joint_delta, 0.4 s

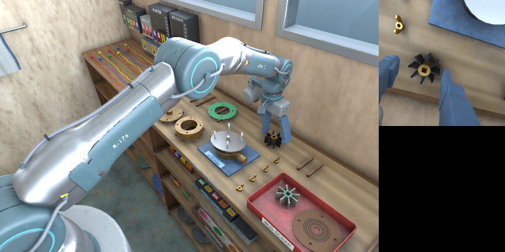R joints -6 67 51 0 62 7, 768 79 47, 0 0 -100, 2 100 0, 77. Torso joints 234. Base. Camera 162 -356 676, 41 65 -64, 80 -59 -8

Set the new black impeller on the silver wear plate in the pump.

R503515499500485498500 B500500500
